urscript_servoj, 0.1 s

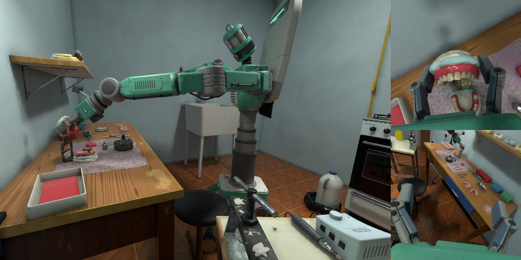R joints 145 49 20 90 24 -62 72, 548 -299 475, 17 94 -31, 98 -15 9, 116. L joints 86 53 85 53 78 32 19, 768 625 252, 77 14 -62, 18 -98 0, 72. Torso joints 219. Base. Camera 275 1230 391, 6 -98 -20, -100 -7 4
servoj([2.5325, 0.8502, 0.3513, 1.5698, 0.4260, -1.0843, 1.2540]) # right
rq_move(0) # right
servoj([1.5067, 0.9256, 1.4904, 0.9198, 1.3682, 0.5572, 0.3234]) # left
rq_move(96) # left
set_torso([0.219])
set_base([0.000, 0.000, 0.0000])

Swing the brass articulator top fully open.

servoj([2.5337, 0.8507, 0.3511, 1.5709, 0.4258, -1.0844, 1.2541]) # right
servoj([1.4949, 0.8777, 1.5079, 0.8288, 1.4261, 0.5487, 0.2456]) # left
rq_move(101) # left
set_base([0.000, 0.000, -0.0005])
